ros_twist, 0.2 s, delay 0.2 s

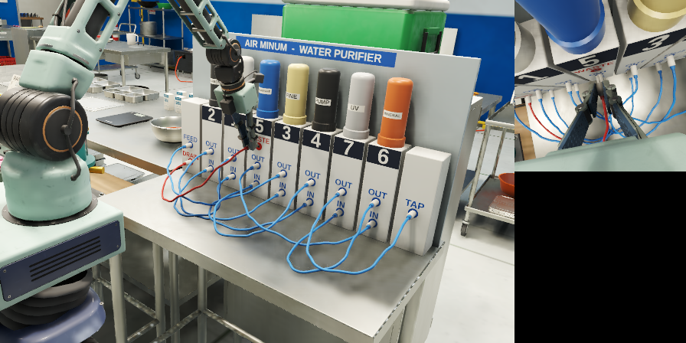R 643 45 190, 42 0 -91, 0 -100 0, 13. Base. Camera -316 -682 563, 76 55 -36, 60 -80 5

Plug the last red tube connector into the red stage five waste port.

twist: {linear: {x: 0.000, y: 0.000, z: 0.000}, angular: {x: 0.00, y: 0.00, z: 0.00}}
gripper: {position: 0.000}
cmd_vel: {linear: {x: 0.000, y: 0.000}, angular: {z: 0.00}}
